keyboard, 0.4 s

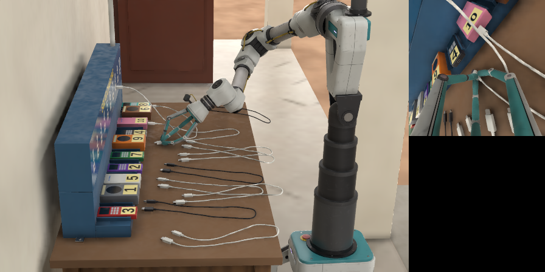R -151 1034 2303, -77 61 -22, 58 80 16, 5, tips 0 -3 195, 11 2 198, -12 3 198. Base. Camera 1052, 0 40 91, 100 0 0

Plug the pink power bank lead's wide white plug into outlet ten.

> d15 r76 w6 e1 x1 index -1 0 0 middle 0 -1 -1
